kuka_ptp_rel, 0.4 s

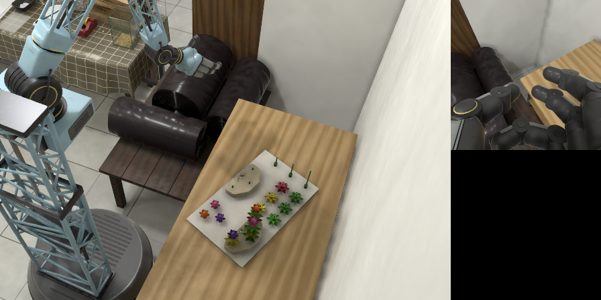R joints 27 35 -6 135 -2 -42 95, 623 -355 1168, 66 -42 -62, -54 -84 0, 15, tips 0 -20 176, 30 32 178, 0 18 178, -30 -25 119. Torso joints 759. Base. Camera -713 -928 2470, 58 21 -79, 39 -92 4

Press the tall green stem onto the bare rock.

PTP_REL {A1 0.03, A2 0.03, A3 0.00, A4 -0.05, A5 -0.04, A6 0.03, A7 0.02}
GRIP(15.8)
SET_base({forward 8.1, left 0.0, turn_left -0.54})
